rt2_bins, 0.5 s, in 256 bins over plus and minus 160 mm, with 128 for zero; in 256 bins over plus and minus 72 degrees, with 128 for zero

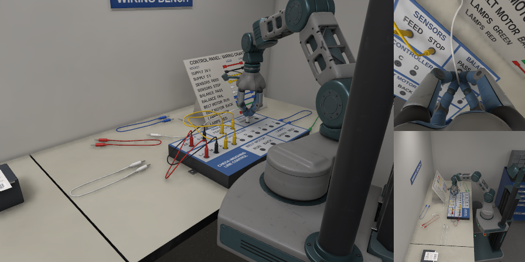R 379 -413 910, 1 0 -100, -27 -96 0, 3, tips 0 -12 157, 12 0 157, 0 10 157, -10 0 156. Base. Camera -93 601 1317, 53 -75 -41, -82 -58 0

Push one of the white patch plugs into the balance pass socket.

0 128 128 126 128 128 128 255 128 128 128 129 128 129 128 128 128 128 128 128 128 128 128
